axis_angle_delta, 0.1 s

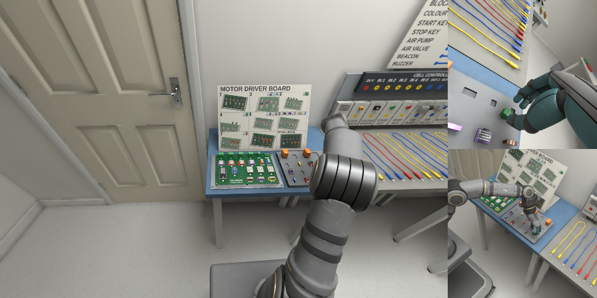R 425 -332 62, 0 0 -100, -36 -93 0, 18, tips 13 24 104, 20 55 105, 5 55 105. Base. Camera 23 153 550, 74 -5 -67, -6 -100 0

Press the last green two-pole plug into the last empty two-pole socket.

position: 0.0 -0.1 -1.0; rotation: 0.00 -0.03 -1.00 0.5; gripper: 1.8; thumb: 0.0 0.0 0.0; index: 0.0 0.0 0.0; middle: 0.0 -0.1 0.0
base: 0.0 0.0 0.0
